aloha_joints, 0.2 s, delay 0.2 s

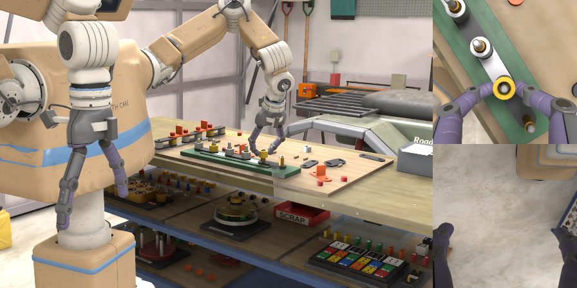R joints -14 142 26 124 -58 39 65, 309 -355 188, 0 0 -100, 0 100 0, 126, tips 0 -74 146, 0 74 147. L joints -39 138 18 111 -69 23 1, 287 486 70, -24 24 -94, 71 70 0, 22, tips 0 19 146, 0 -20 146. Torso joints 467. Base. Camera 787 -984 469, -39 89 -24, 91 41 1
[-0.685, 2.404, 0.317, 1.940, -1.200, 0.393, 0.020, 0.17, 0.000, 0.019, 0.146, 0.000, -0.020, 0.146, -0.239, 2.470, 0.448, 2.164, -1.016, 0.689, 1.135, 1.00, 0.000, -0.074, 0.146, 0.000, 0.074, 0.147, 0.467, 0.000, 0.000, 0.000]

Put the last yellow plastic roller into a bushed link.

[-0.731, 2.398, 0.318, 1.937, -1.170, 0.356, 0.038, 0.06, 0.000, 0.010, 0.143, 0.000, -0.007, 0.142, -0.239, 2.470, 0.449, 2.165, -1.017, 0.689, 1.135, 1.00, 0.000, -0.074, 0.146, 0.000, 0.074, 0.147, 0.467, 0.000, 0.000, 0.000]
